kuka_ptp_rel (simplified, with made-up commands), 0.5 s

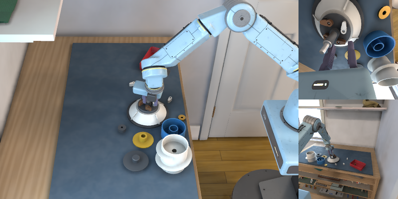R joints 14 48 22 86 -50 66 -68, 633 -39 105, -6 -17 -98, -95 32 0, 33. Torso joints 529. Base. Camera 732 1052 1158, -5 -72 -69, -100 4 4

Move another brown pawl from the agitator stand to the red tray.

PTP_REL {A1 -2.09, A2 2.03, A3 -2.66, A4 -4.83, A5 3.68, A6 4.07, A7 10.98}
